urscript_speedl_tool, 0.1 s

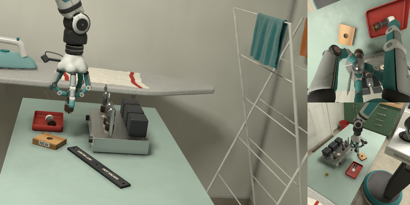R -225 443 1451, 1 100 0, 86 0 52, 23, tips 0 -21 132, 101 -32 140, 11 16 132, -11 15 132, -97 -32 142. Camera 603, 4 28 96, 99 -14 0

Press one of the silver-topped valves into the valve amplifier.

speedl(in_tool([0.071, 0.190, -0.091, 0.01, -0.01, 0.45]), a=5)
rq_move(241)
set_thumb([0.000, 0.000, 0.000])
set_index([0.000, 0.000, 0.000])
set_middle([0.000, 0.000, 0.000])
set_ring([0.000, 0.000, 0.000])
set_little([0.000, 0.000, 0.000])
